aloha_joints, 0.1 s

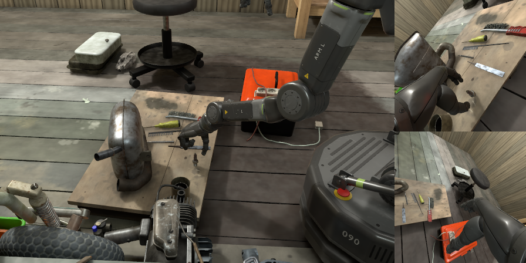R joints 115 19 -94 105 -132 85 -90, 604 5 602, 0 0 -100, 100 0 0, 96, tips 15 -12 123, 21 106 124, 4 106 125, -13 107 122, -28 104 102. L joints 36 9 -3 56 -8 -28 28, 572 302 175, 0 0 -100, -96 -29 0, 54, tips 15 -12 124, 23 -81 125, 6 -81 126, -10 -40 66, -21 -39 60. Torso joints 19. Camera -199 960 965, 62 -53 -58, -65 -76 0
[0.627, 0.153, -0.058, 0.974, -0.142, -0.488, 0.486, 0.56, 0.015, -0.012, 0.124, 0.023, -0.081, 0.125, 0.006, -0.081, 0.126, -0.010, -0.040, 0.066, -0.021, -0.039, 0.060, 2.011, 0.327, -1.649, 1.839, -2.300, 1.476, -1.567, 1.00, 0.015, -0.012, 0.123, 0.021, 0.106, 0.124, 0.004, 0.106, 0.125, -0.013, 0.107, 0.122, -0.028, 0.104, 0.102, 0.019]

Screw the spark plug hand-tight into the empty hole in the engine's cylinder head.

[0.638, 0.141, -0.055, 0.963, -0.160, -0.487, 0.492, 0.56, 0.015, -0.012, 0.124, 0.023, -0.081, 0.125, 0.006, -0.081, 0.125, -0.010, -0.040, 0.066, -0.021, -0.039, 0.059, 2.011, 0.328, -1.649, 1.839, -2.300, 1.476, -1.567, 1.00, 0.015, -0.012, 0.123, 0.021, 0.106, 0.124, 0.004, 0.106, 0.125, -0.013, 0.107, 0.122, -0.028, 0.104, 0.102, 0.019]
